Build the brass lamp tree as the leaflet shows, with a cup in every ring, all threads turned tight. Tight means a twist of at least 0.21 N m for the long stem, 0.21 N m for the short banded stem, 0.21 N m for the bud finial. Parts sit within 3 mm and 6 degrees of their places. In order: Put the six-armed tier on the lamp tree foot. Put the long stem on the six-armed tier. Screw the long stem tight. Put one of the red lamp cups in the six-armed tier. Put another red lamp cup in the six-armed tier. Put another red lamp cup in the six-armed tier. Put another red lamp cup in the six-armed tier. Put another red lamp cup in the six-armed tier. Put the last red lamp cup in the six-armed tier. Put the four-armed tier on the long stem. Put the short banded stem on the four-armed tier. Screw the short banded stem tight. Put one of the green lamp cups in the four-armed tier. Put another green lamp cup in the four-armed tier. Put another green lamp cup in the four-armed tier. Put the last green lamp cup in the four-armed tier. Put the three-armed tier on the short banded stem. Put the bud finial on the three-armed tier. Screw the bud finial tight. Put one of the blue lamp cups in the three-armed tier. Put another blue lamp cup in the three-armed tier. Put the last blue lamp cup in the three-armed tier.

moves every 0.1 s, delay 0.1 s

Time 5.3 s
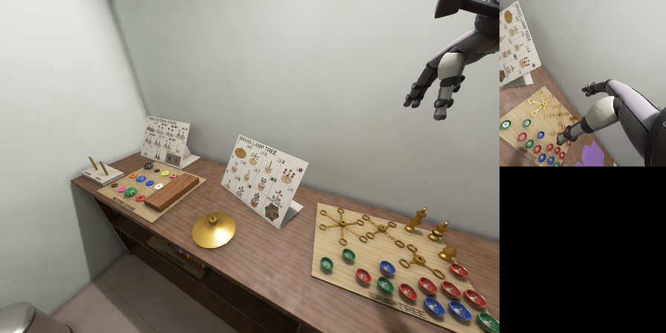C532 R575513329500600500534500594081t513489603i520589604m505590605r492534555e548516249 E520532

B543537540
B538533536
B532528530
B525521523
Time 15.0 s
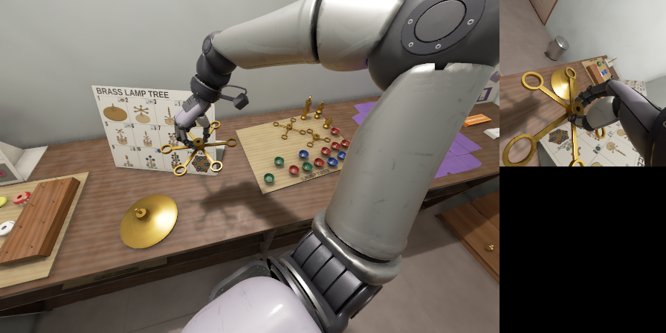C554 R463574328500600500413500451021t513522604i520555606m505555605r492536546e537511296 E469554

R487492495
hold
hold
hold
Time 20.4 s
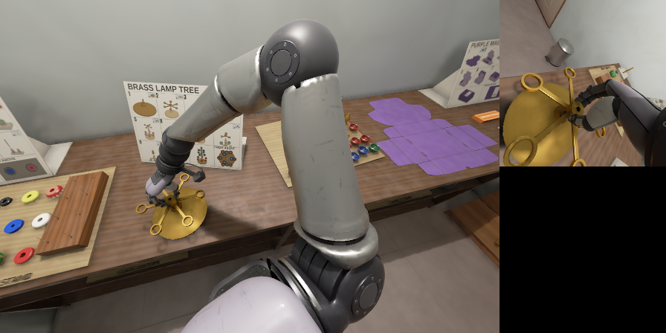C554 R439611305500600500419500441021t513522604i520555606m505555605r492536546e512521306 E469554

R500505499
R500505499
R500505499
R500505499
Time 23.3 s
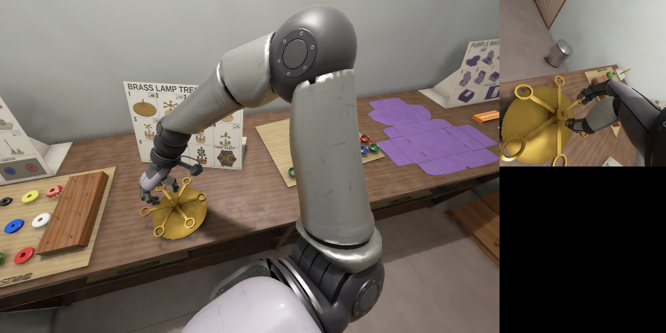C554 R439604305500600500419500441039t512513604i520565605m505565605r492534555e514518303 E469554

B493478500
B490466500
B487455500
B484447499
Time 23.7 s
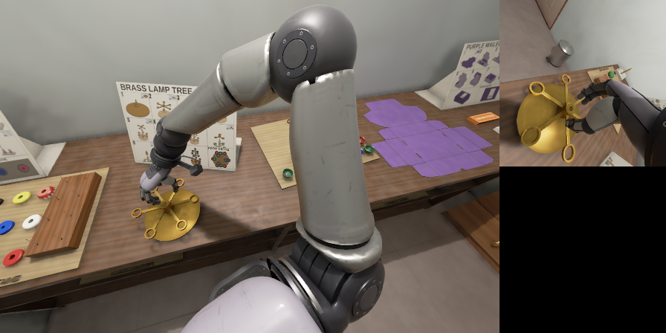C554 R440604305500600500419500441039t512513604i520565605m505565605r492534555e515518303 E469554

B482442499
B481440500
R500499499 B481439500
B482440500
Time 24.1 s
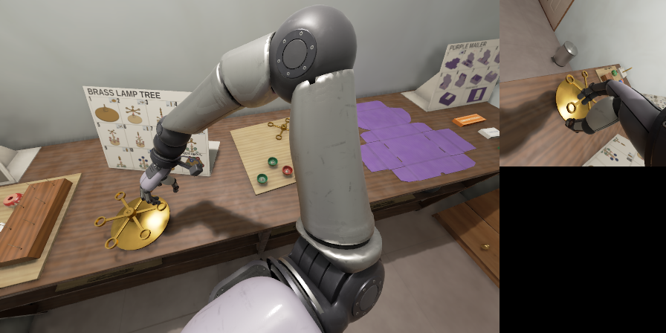C554 R439604305500600500419500441039t512513604i520565605m505565605r492534555e514518303 E469554

B484444499
B485450499
B487459500
B491469500
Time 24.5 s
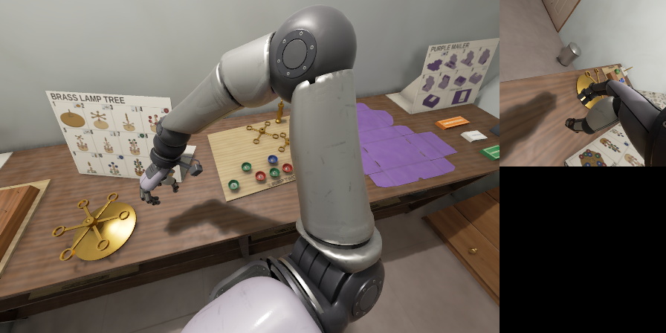C554 R439604305500600500419499441039t512513604i520565605m505565605r492534555e513518303 E469554

B494480500
hold
hold
hold
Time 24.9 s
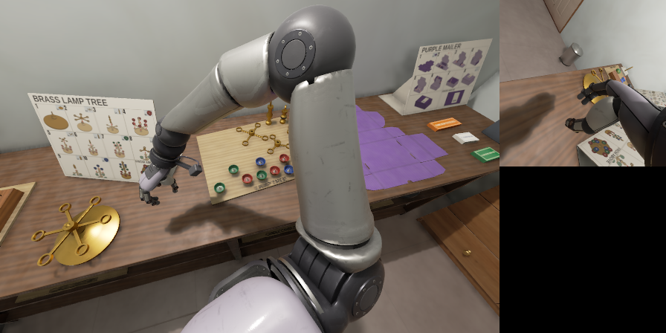C554 R438604305500600500419499441039t512513604i520565605m505565605r492534555e513518303 E469554

hold
hold
hold
hold
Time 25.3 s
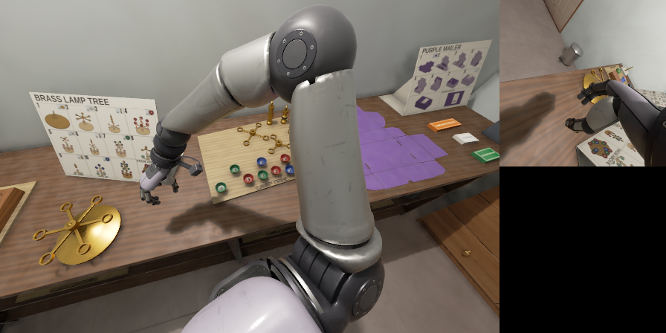C554 R439604305500600500419500441039t512513604i520565605m505565605r492534555e514518303 E469554

hold
R509498511500506500500
R519496525500511500500
R530493539500518500500
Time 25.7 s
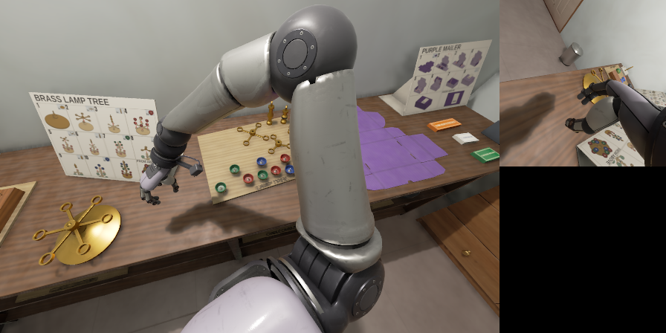C554 R440604306500600500419500442039t512513604i520565605m505565605r492534555e515518303 E469554

R536492547500521500500
R539492551500523499500
R540491552500524499500
R540491553501525499500e524495494
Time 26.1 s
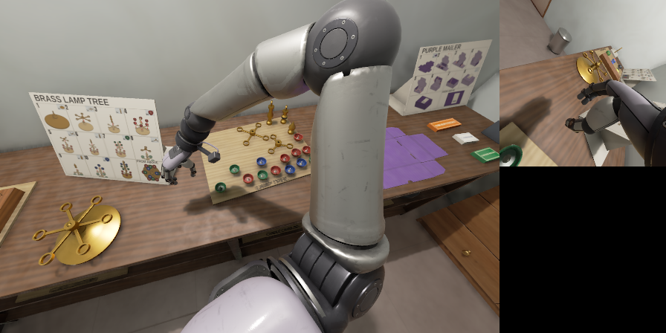C554 R451602321500600499408500462039t512513604i520565605m505565605r492534555e525516304 E469554

R540491553501525500500e521496494
R540491553501524500500
R540491553500524500500
R540491553500524499500
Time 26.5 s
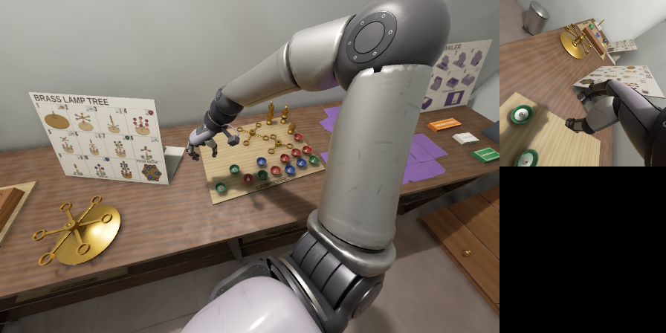C554 R464599340500600500400500490039t512513604i520565605m505565605r492534555e533515302 E469554

R540491552500525499500
R539492552501525499500
R539491552501525500500
R540492553501524500500
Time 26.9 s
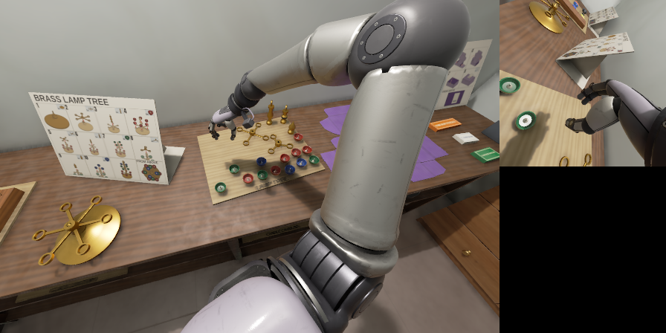C554 R478596358500600500402500519039t512513604i520565605m505565605r492534555e537516303 E469554

R540491553500524500500
R540491553500524499500
R540491553500525499500e490509512
R540491552501525499500
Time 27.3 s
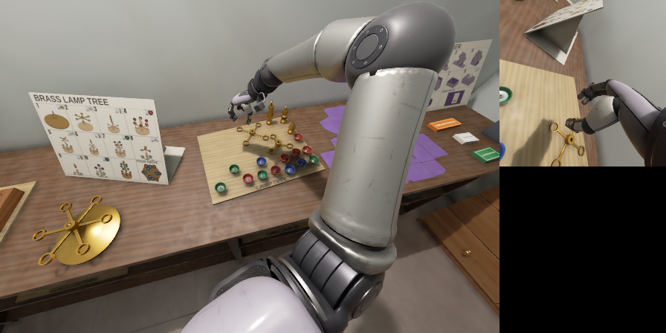C554 R492593376500600499411500546039t512513604i520565605m505565605r492534555e537518305 E469554

R540491552501524499500
R539492552501524500500
R540493553501524500500
R540494553501525500500
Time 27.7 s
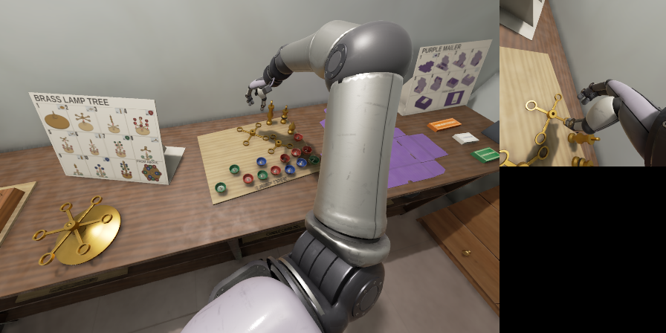C554 R505591395500600499428501569039t512513604i520565605m505565605r492534555e534523311 E469554

R539497551501524500500
R532503543501520499500
R524509532501515499500
R514509519501509500500
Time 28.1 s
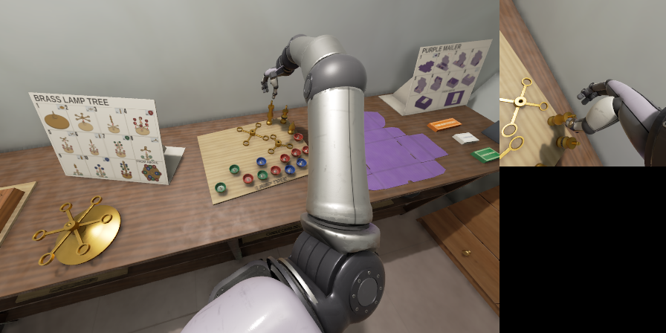C554 R518590412500600499450501586039t512513604i520565605m505565605r492534555e531536320 E469554

hold
R502500502501502500500
R500499499
hold
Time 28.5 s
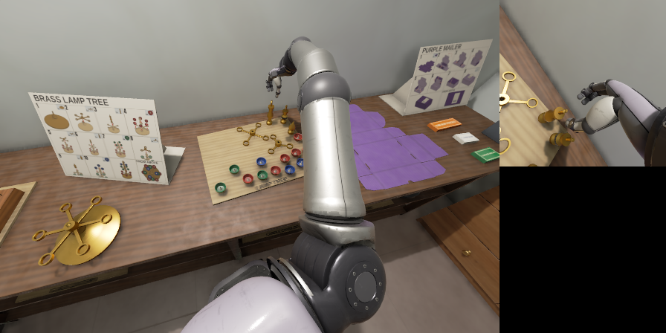C554 R522592417500600500457500590039t512513604i520565605m505565605r492534555e531542323 E469554

hold
R499507501
R498515503
R498524503
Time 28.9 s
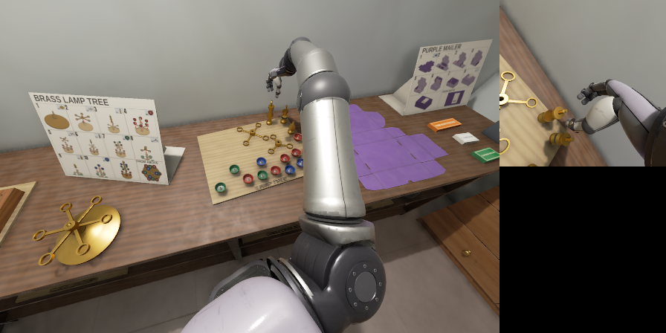C554 R522593418500600500457500590039t512513604i520565605m505565605r492534555e531543324 E469554

R499528501t500504500i500496500m500496500
R499530499t500505500
R499529499t500505500i500496500m501495500
R499524499t500505500i500496500m501495500
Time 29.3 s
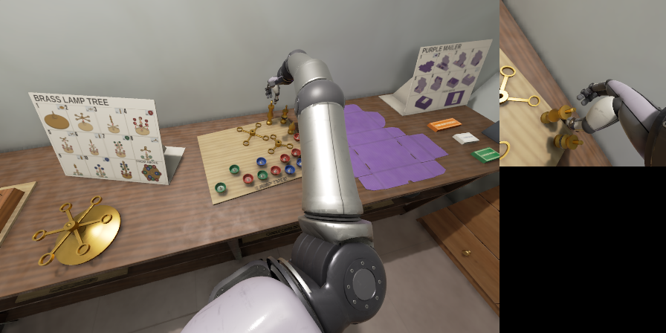C554 R522602419500600500457500590034t513516605i520563605m505562605r492534555e531547325 E469554

R500519499t500504500m500495500
Rt500504500i500496500m500495500
R500504498t500499500i500497500m500495500
Rt500499500i500497501m500501500
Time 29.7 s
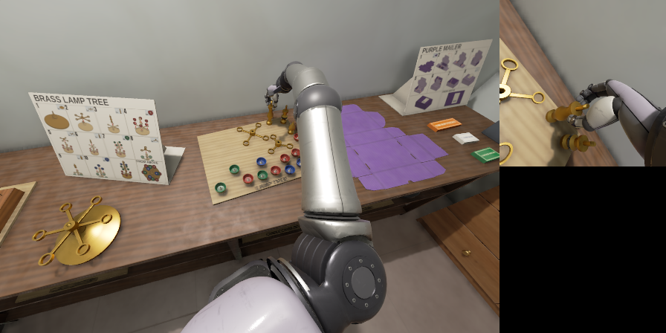C554 R522609419500600500457500590025t513520605i520558605m505557605r492534555e531549326 E469554

Ri500496501m500501500
Ri500496500
Rt500505499i500498499m500497499
R500499499t501510498i499496498m500495498r500500498
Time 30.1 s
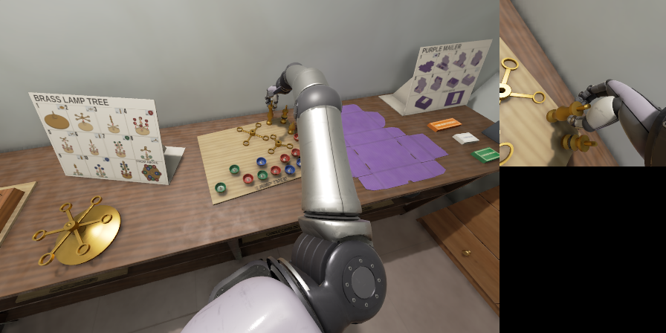C554 R522610419500600500457500590025t512519605i520555606m505557605r492534555e531549326 E469554

R500498499i499497499
R500494499t501510498i499495499m500495499r500500497
R500489498t501511498
R499484498t501511497i499494498m499494498r500500498
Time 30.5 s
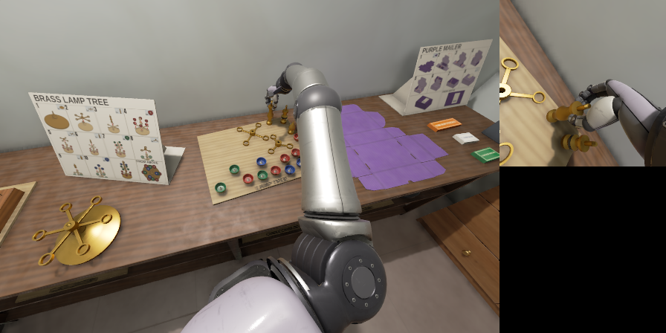C554 R522610419500600500457500590022t513521604i520556605m506556605r492534553e531549326 E469554

R498479497500499500500t501513497i499493498r500500498
R493472491500495500500t501515496i499492498m499492497r500500498
R487466482500490500500t501516496m500492497r500500498
R478466471500485500500r500501498
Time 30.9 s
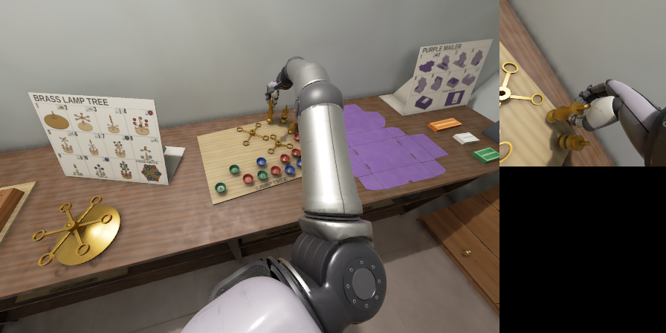C554 R521604418500600500456500590021t513521604i520555605m505555605r492534550e531547325 E469554

R472470463500480500500t501516495i499492497r500501498e502460479
R469477458500477500500e503463478
R468481457500476500500
R467483457500476500500r500501499
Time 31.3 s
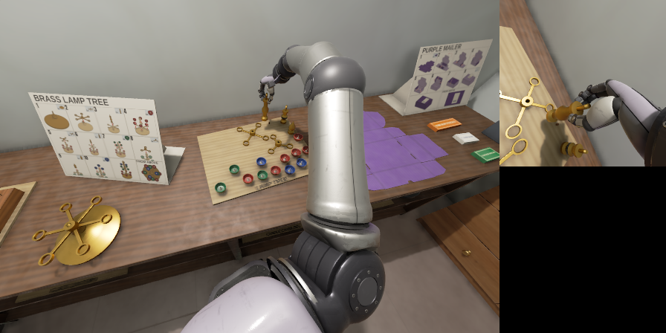C554 R513595407500600500438500579021t513522604i520555605m505555605r492535548e532533319 E469554

R467484457500476500500
R467484456500476500500
R467485456499476500500
R467485457499476500500
